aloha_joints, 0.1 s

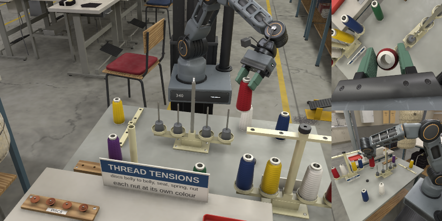R joints -38 22 89 -48 69 -81, 536 202 1083, 51 -48 -71, -69 -72 0, 42. Torso joints 462. Camera 1496 58 1566, -84 -11 -53, -12 99 -2
[-0.657, 0.387, 1.547, -0.839, 1.208, -1.410, 0.45, 0.462]

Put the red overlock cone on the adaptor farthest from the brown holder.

[-0.602, 0.297, 1.622, -0.841, 1.184, -1.459, 0.41, 0.462]
